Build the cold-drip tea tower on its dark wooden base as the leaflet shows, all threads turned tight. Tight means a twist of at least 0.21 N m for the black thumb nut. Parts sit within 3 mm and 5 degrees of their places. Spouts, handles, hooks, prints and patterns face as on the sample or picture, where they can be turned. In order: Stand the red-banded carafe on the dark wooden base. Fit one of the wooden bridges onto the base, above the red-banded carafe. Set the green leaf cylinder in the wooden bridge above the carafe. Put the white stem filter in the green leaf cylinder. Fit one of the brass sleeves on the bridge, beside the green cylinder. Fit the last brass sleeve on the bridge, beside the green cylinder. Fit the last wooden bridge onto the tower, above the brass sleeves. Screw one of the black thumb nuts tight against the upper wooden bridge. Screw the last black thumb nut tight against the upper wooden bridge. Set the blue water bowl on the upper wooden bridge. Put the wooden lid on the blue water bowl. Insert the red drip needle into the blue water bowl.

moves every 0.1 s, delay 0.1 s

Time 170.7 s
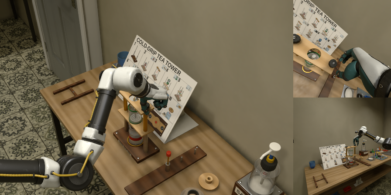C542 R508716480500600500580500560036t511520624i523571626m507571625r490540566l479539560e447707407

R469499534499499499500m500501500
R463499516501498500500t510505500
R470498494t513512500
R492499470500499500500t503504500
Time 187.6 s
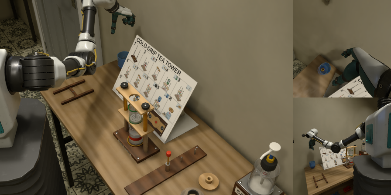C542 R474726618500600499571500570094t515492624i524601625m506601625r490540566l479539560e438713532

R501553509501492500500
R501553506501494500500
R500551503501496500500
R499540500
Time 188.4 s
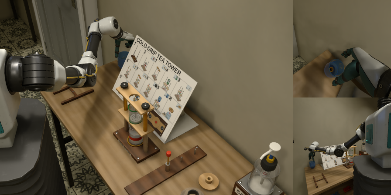C542 R475756622500600500564500576094t515492624i524601625m506601625r490540566l479539560e438720526

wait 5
R498505499t500503501i500498501m500499500
R498512499t500512502i500493501m500494500r500501498l500500499
R498518499t500504501i500497501m500498500r500501500l500501500
R499517499t500513502i500493501m500494500r500500498l500500498
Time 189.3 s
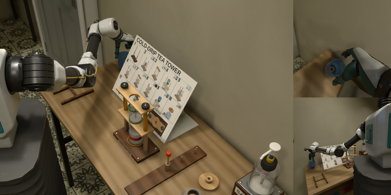C542 R474760622500600500564500576084t515498626i524597626m506598625r490540565l479539559e437721525

R499516499t500496498i500501499m501500500r500500501l500500501
R499512499t500504500i500498500m500495500r500499500l501500500
R499506499t500493498i500504499m500501500r500500502l500500501
Rr500500501
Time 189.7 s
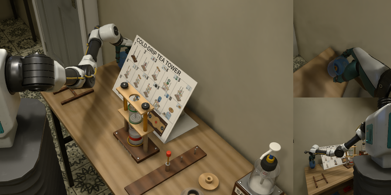C542 R474766622500600500564500576079t515501626i524595626m506595625r490540565l479539559e437722525

Ri500502499m500503500
hold
Rt500505500i500495500m500494500
R499499498t500511500i500488500m500488500
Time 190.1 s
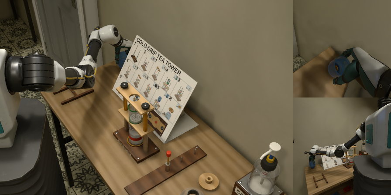C542 R474767622500600500564500576084t515497625i524596625m506596625r490540566l478539559e437722525

Rt500511500i500487500m500488500
R500499499t500510500i500490500m500494500
Rt500499500i500501500m500499500
Rt500508500i500498500m500497499r500500499l501500499
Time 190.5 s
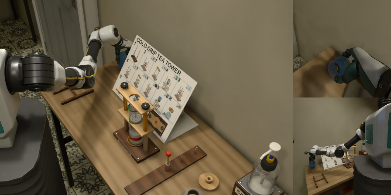C542 R474767622500600500564500576069t515504625i524587625m506588626r490540566l478539559e437722525

Rt500516500i499494500m500493499r500500497l501500497
Rt501522499i499490500m500490499
R499496498t501520499r500500497
R499486498t501521499i499489500m500489499r500500497l501500498
R498473499t501520498l501501498
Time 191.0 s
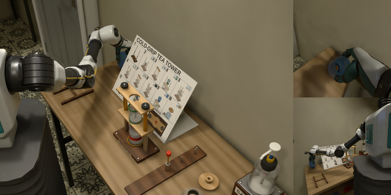C542 R474767622500600500564500576066t515506625i524587625m506587625r490540563l479539557e437722525

R496458502500499500500m500489498r500500497l501501498
R492448503500498500500t501521498r500500497l500500498
R486443506500496500500
R479444508499495500500r500501497l500500498
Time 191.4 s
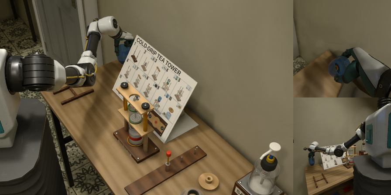C542 R472748623500600500562500578065t515506625i524586626m506587625r490540559l479540554e437718528

R475444509499494500500
R474446509500494500500
R473445508500494500500r499501499l500501499
R473446508500494500500
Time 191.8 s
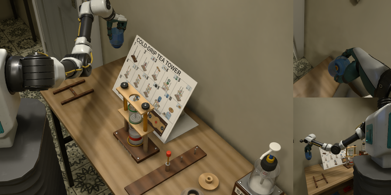C542 R463729627500600500557500582065t515506625i524586626m506587625r490541557l479540552e431709535

R472446508500493500500
R472447507500493500500r500501499l500501499
R472446506500493500500
R473449505500493500500
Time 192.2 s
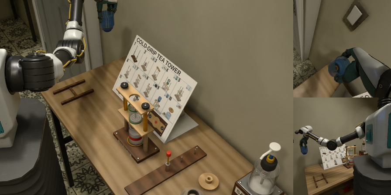C542 R452707630500600499548501587065t515506625i524586626m506587625r490542556l478541551e425696542

R478458504501495500500
R485470502501497500500
R492485500500498500500
hold
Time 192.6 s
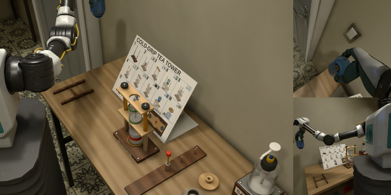C542 R444692632500600500542500591065t515506625i524586626m506587625r490542556l478542551e421687545

hold
R499497499
hold
hold
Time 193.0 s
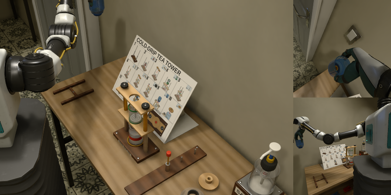C542 R444692633500600499542500591065t515506625i524586626m506587625r490542556l478542551e421687545

B495499498
B487497495
R500497496 B477495491
B468494487
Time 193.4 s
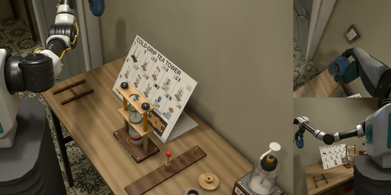C542 R446693630500600499543501590065t515506625i524586626m506587625r490542556l478542551e424688540

B459492484
B451490481
B444489478
B438488475
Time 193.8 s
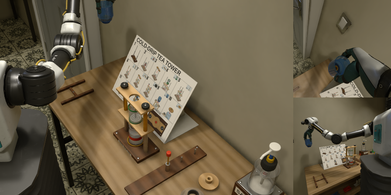C542 R460692608500600500547500588065t515506625i524586626m506587625r490542556l478542551e433688518

B433487474
B431486473
B429487472
B429487471
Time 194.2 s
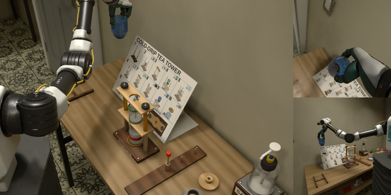C542 R479692574500600500554500584065t515506625i524586626m506587625r490542556l478542551e445687486

B428487471
B431486473
B434487474
B439488476
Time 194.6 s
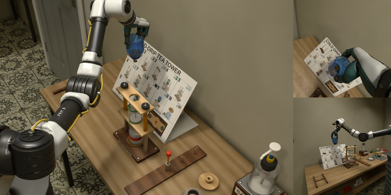C542 R495692537500600500560500580065t515506625i524586626m506587625r490542556l478542551e455687452

B445490478
B451490481
B460492484
B469493487
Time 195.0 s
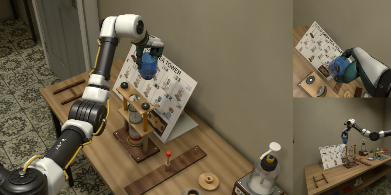C542 R506692507500600500565500576065t515506625i524586626m506587625r490542556l478542551e460687427

B478495491
B487497495
hold
hold
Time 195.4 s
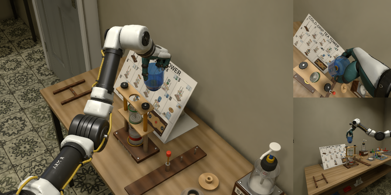C542 R510692496500600500567500574065t515506625i524586626m506586625r490542556l478542551e462687419

hold
hold
hold
hold
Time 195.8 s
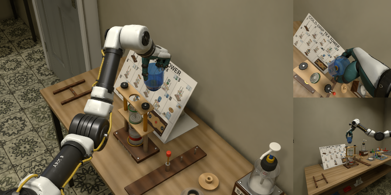C542 R509693497500600499567501575065t515506625i524586626m506587625r490542556l478542551e462687420

hold
hold
hold
hold
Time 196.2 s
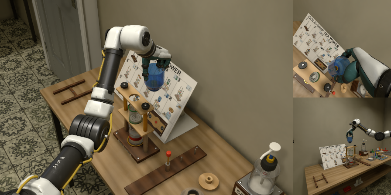C542 R510692497500600500567500574065t515506625i524586626m506587625r490542556l478542551e462687420

hold
hold
hold
hold
R488495497
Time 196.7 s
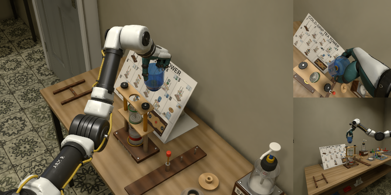C542 R509692497500600500567500574065t515506625i524586626m506587625r490542556l478542551e462687420

R476493496500499500500
R463491495500498500500
R458492494500497500500
R466501495
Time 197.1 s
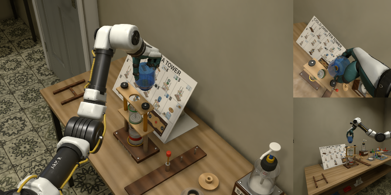C542 R495690495500600500565500576065t515506625i524586626m506586625r490542556l478542551e455691420

R478512496500499500500
R491519497
R497519498
R499511499
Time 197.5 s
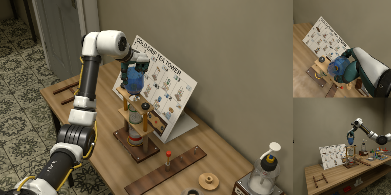C542 R492697494500600500564500577065t515506625i524586626m506586625r490542556l478542551e451698419

hold
hold
hold
hold
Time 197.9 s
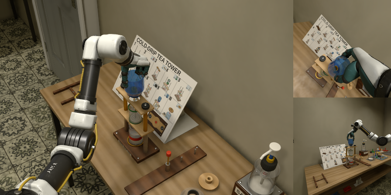C542 R492698494500600500564500577065t515506625i524586626m506586625r490542556l478542551e451699419

R499498499
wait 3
R499501499
R499505500501500499500
R499507500
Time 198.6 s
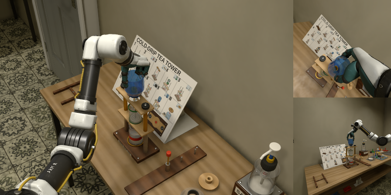C542 R492699494500600500564500577065t515506625i524586626m506586625r490542556l478542551e451700418

R498507499
R498507498
R498507499
R499506499
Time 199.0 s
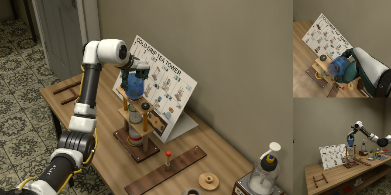C542 R492703494500600501564499577065t515506625i524586626m506586625r490542556l478542551e451703417

R499506499
R499503499
hold
hold
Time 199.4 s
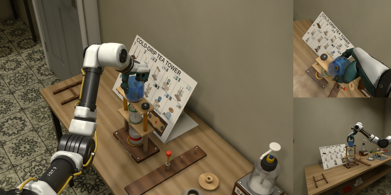C542 R492706494500600501564499577065t515506624i524586626m506587625r490542556l478542551e451704416

Rt500516499i499492499m500492499r500501500
R499497499t500505500i500497500m500497500
R498495499t500499500i500501500m500501500r500499500
R498492499t500497500i500504500m500503500r500499500
R498483499t500496500i500505500m500505500
R499473499t500491500i500510500m500511500r500499504l500499504
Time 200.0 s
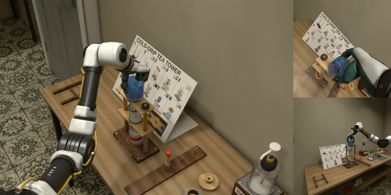C542 R492703495500600501564499577072t515503624i524590625m506589625r490542556l478542551e451702417

R501468498t500493500i500508500m500508500l500499503
R504470495500501500500i500505500r500499507l501498506
R513482489500503500500l500499503
R522498483500505501500r500500504l500500503
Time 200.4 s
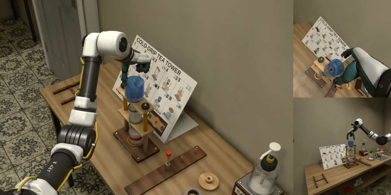C542 R493693493500600501565499576087t515496624i524597625m506597625r490540562l479540556e453696419

R532515478499506501500t500501500r500500502l500500502
R536525475499508500500r500500502
R537532474499509500500r500500502
R536534474500508500500l500500501
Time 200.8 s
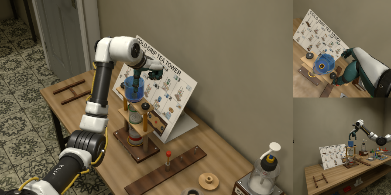C542 R509702483500600500573500568086t515497624i524597625m506597625r490540565l478540558e463704413

R536534474500508500500
R536535474500508499500
R534535475500508499500
R534536475500508499500l501499501
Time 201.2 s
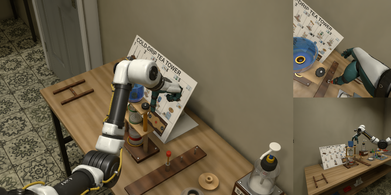C542 R522715474500600500580500561086t515497624i524597625m506597625r490540566l478540559e473714402

R534536474500508500500
R534536474499508500500
R534536474499508500500
R534537475500508499500
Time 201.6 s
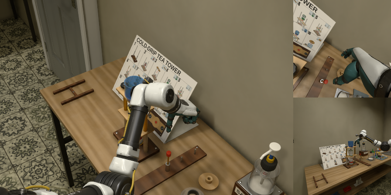C542 R537731464500600499586501551086t515497624i524597625m506597625r490540566l479539560e481720389

R533538474500508499500
R531538474501507499500
R530538473501507499500
R529539474501507500500
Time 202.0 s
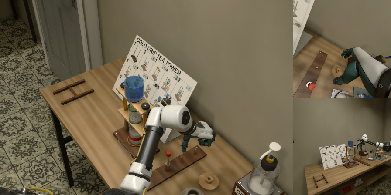C542 R551747454500600499591500542086t515497624i524597625m506597625r490540566l479539560e487724378

R525542478500506500500
R518544483500504500500
R509538489500502499500
R502527495
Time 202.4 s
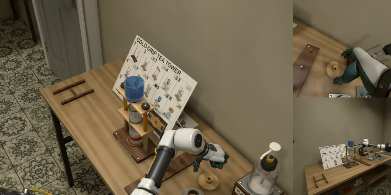C542 R561765446500600499594501535086t515497624i524597625m506597625r490540566l479539560e488726373

R499513499
hold
hold
hold
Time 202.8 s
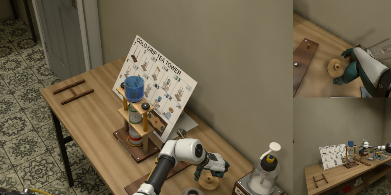C542 R561771445500600500594500535086t515497624i524597625m506597625r490540566l479539560e487726373

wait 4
R500505500t500512500i500488500m500488500
R501512500501501501500
R501517500t500511500i500489500m500488500
R500515499t500511500i500489500m500488500
